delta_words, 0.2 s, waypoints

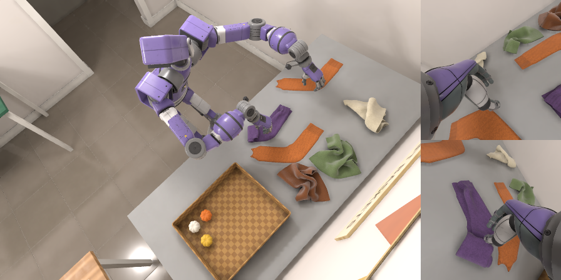R 30 1238 635, -19 98 1, 98 19 -9, 19, tips 15 30 124, 21 64 125, 4 64 125, -13 64 122. L 298 1176 819, 0 100 0, -77 0 63, 47, tips 15 -16 124, 21 -78 125, 4 -78 125, -13 -78 122. Base. Camera 1311, -17 89 42, 98 19 0

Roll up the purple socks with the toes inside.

R left 13 up 3 away 1 ccw 2 tipright 8 open 1t500499500i500500500m500500500r500502500 L right 0 cw 1 open 1t500500499i500499500m500500500r500500500 B500500500
